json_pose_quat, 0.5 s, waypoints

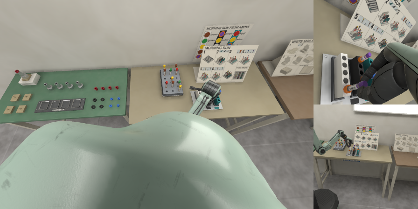R 603 -112 146, -3 -17 -99, 99 -12 -1, 3, tips 19 40 149, 21 70 150, 8 53 85, -13 49 75. Base. Camera 85 27 853, 39 19 -90, 44 -90 0
{"arm": {"position": [0.603, -0.112, 0.146], "rotation": [0.054, 0.747, 0.659, -0.067], "gripper": 0.003, "thumb": [0.019, 0.040, 0.149], "index": [0.021, 0.070, 0.150], "middle": [0.008, 0.053, 0.085], "ring": [-0.013, 0.049, 0.075]}, "base": [0.000, 0.000, 0.000]}

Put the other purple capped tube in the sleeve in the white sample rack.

{"arm": {"position": [0.605, -0.112, 0.125], "rotation": [0.058, 0.747, 0.659, -0.065], "gripper": 0.000, "thumb": [0.020, 0.044, 0.149], "index": [0.022, 0.066, 0.149], "middle": [0.008, 0.053, 0.084], "ring": [-0.013, 0.048, 0.075]}}
